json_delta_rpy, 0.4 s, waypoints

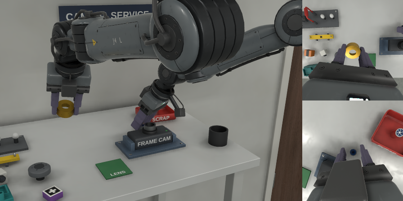R 456 1 834, 44 26 -86, 52 -86 0, 46. L 353 258 957, 44 2 -90, -20 -97 -11, 41. Base. Camera -474 452 1270, 84 -44 -33, -46 -89 2

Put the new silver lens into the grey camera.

{"right": {"position": {"x": -0.2, "y": 0.6, "z": -2.3}, "rotation": {"roll": 0.0, "pitch": 0.1, "yaw": 0.0}, "grip": 0.15}, "left": {"position": {"x": 0.1, "y": -0.1, "z": 0.0}, "grip": 0.33}}
